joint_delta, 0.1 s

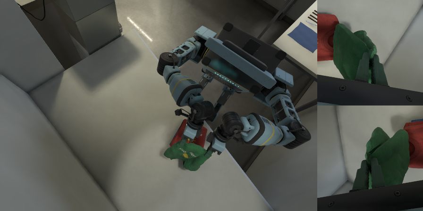R joints 142 12 -85 74 79 -86 -35, 653 -19 307, 52 7 -85, -84 -11 -53, 7. L joints 145 23 -89 87 80 -90 -19, 629 105 305, 52 6 -85, 84 12 52, 6. Torso joints 314. Base. Camera 885 -76 1117, -36 -16 -92, -57 82 8

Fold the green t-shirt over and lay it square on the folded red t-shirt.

R488497493496479521502501 L490503491504472519503499 B500500500
